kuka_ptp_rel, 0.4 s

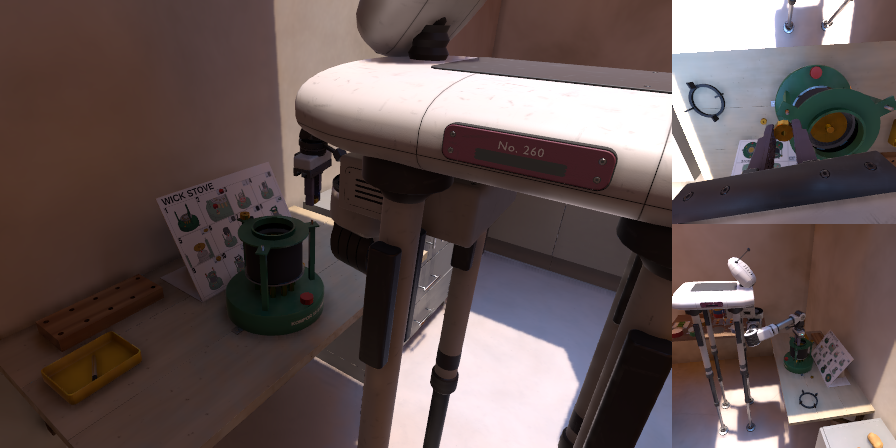R joints 100 101 -71 124 -71 100 -163, 541 -225 296, 0 -1 -100, -17 99 -1, 23. Torso joints 690. Base. Camera -98 585 725, 52 -74 -44, -81 -59 3

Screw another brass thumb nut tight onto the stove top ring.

PTP_REL {A1 0.28, A2 -0.91, A3 -0.64, A4 1.35, A5 -0.90, A6 -0.84, A7 0.17}
GRIP(0.0)
